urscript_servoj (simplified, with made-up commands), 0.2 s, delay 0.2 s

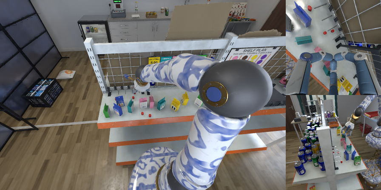R joints 36 10 56 119 -39 28 106, 541 96 181, 54 1 -84, 44 -86 27, 5, tips 0 -10 133, 9 6 133, -9 6 132. Torso joints 558. Base. Camera 19 141 682, 68 -7 -73, -11 -99 0
servoj([0.6249, 0.1802, 0.9725, 2.0769, -0.6757, 0.4926, 1.8499])
rq_move(246)
set_thumb([0.000, -0.010, 0.133])
set_index([0.009, 0.006, 0.133])
set_middle([-0.009, 0.006, 0.132])
set_torso([0.558])
set_base([0.000, 0.000, 0.0000])

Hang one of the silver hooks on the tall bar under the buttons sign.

servoj([0.3701, 0.5156, 0.7695, 1.8028, -0.9990, 0.5608, 2.0204])
rq_move(245)
set_index([0.010, 0.005, 0.132])
set_base([0.000, 0.000, 0.0001])
